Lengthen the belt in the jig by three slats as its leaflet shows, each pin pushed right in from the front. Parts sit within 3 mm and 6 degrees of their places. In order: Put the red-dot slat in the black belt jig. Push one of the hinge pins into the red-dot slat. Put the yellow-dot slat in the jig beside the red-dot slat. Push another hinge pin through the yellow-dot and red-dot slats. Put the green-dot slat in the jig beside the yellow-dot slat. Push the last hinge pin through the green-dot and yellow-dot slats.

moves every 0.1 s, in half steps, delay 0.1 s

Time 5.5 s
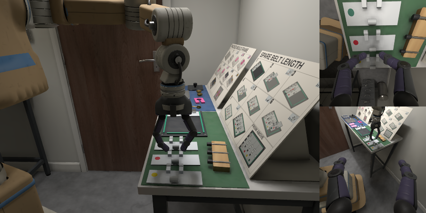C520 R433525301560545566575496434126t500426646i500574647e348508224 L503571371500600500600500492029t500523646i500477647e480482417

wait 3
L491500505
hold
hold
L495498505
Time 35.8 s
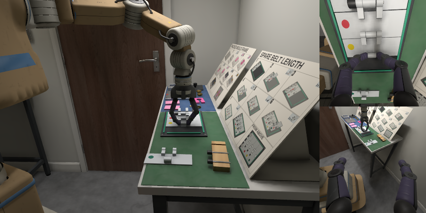C520 R434525302560546566575496434126t500426646i500574647e348508225 L516579428500600500600500490020t500518645i500481646e472480451

hold
L494498501
L494496501i500499500
L494488501
L496478498502502500500
L498466484505516495500
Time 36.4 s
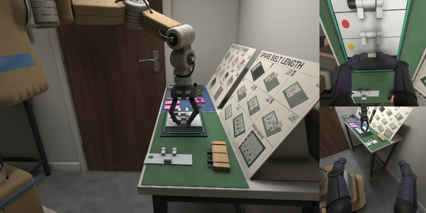C520 R434525302560546566575496434126t500426646i500574647e348508225 L516577428501600500599499490022t500518646i500480646e472478452

L502460464509534489500t500501500i500501500
L504470445512552484500t500502500i500500501
L506488431516564480500t500502500
L509498426516568478500t500502500i500499500
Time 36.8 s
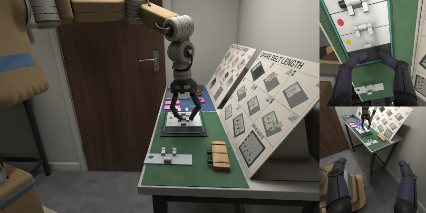C520 R434525302560546566575496434126t500426646i500574647e348508225 L518571419510599506592493462023t500520646i500480647e474475448

L509500424516572478500
L508500429516570478500
L508500429518570478500
L510500428518570478500
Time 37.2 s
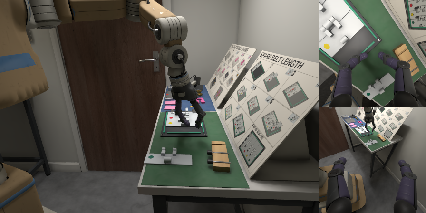C520 R434525302560546566575496434126t500426646i500574647e348508225 L521571403530595507559487420025t500521646i500479646e477474438

L510498430516570478500
L510500430515570476500e507520461
L510502434514566478500e507528471
L508506445512556482500
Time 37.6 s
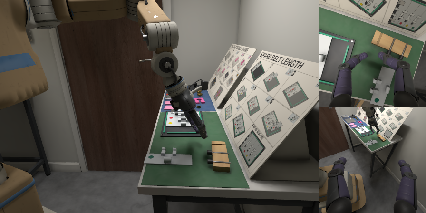C520 R433525301560546566575496434126t500426646i500574647e348508225 L524571388546589499510493401025t500521646i500479646e479476432

L507512455510548485500
L503514473505528489500
L499514490502512496500e500528486
L496510500
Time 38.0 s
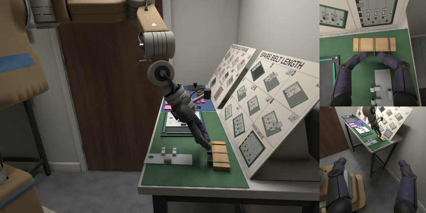C520 R433525301560546566575496434126t500426646i500574647e348508225 L527574379553584490481501402025t500521646i500479646e479479430

L496506504
hold
L496500502
hold
